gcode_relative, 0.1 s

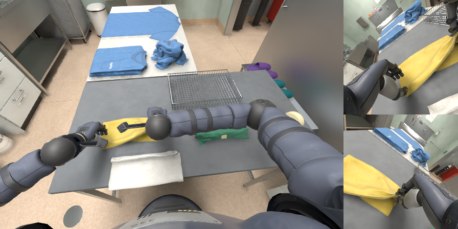R 453 38 913, 10 7 -99, 100 1 10, 1, tips 15 37 125, 22 51 126, 4 54 125, -13 47 121, -28 49 109. L 421 247 896, 12 -6 -99, -99 -1 -11, 31, tips 15 -24 124, 21 -69 125, 4 -70 125, -12 -70 122, -28 -71 110. Base. Head -6 54. Camera 122 -7 1441, 58 -6 -81, -10 -99 0

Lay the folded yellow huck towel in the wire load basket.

T1 G91 G1 X0.0 Y0.0 Z0.0 A0.0 B0.0 C0.0 S0.0
